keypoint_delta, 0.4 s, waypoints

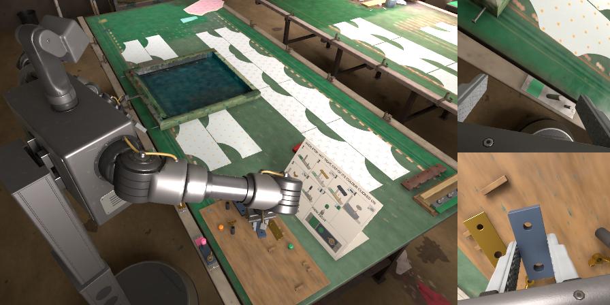R 119 1127 719, 0 100 0, -98 0 -21, 34. L -462 1021 1230, 47 85 24, 71 -20 -67, 110. Base. Camera 1960, 0 70 71, 100 1 0

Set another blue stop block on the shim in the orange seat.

R416461540489500500510501498 L499500500 B500500500
